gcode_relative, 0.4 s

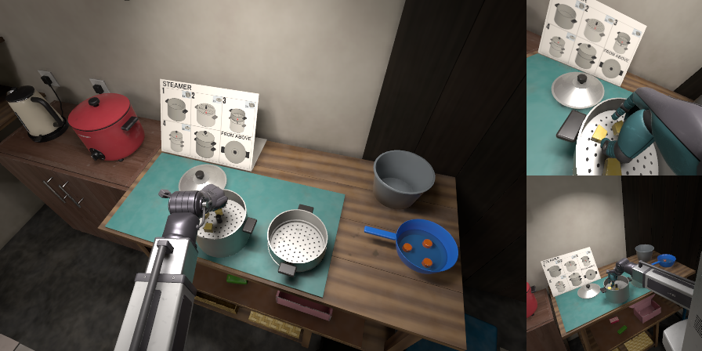R 573 404 130, -9 25 -96, 98 19 -4, 19, tips 14 21 122, 15 74 123, 6 36 87, -9 31 78, -18 32 69. Base. Camera 319 -100 889, 46 45 -77, 63 -77 -7

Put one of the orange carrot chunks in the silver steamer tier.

G91 G1 X38.9 Y-50.1 Z32.1 A2.0 B-9.1 C-12.1 S19.0
